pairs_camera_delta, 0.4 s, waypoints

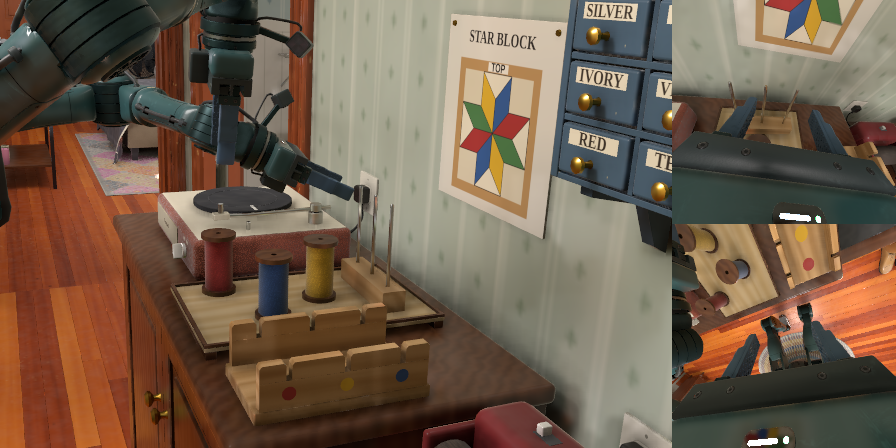R -140 -98 973, -12 93 35, 23 37 -90, 73. L 4 -60 1211, 88 38 30, 20 28 -94, 73. Base. Camera 500, 4 -96 -28

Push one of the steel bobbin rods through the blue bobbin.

R: position x=+47 y=+73 z=-26 rotation rx=+6.7 ry=+15.3 rz=+15.3 grip=-5 | L: position x=+40 y=+37 z=-4 rotation rx=+0.0 ry=-0.1 rz=+0.1 grip=-49 | base forward=+0 left=+0 turn_left=+0.0
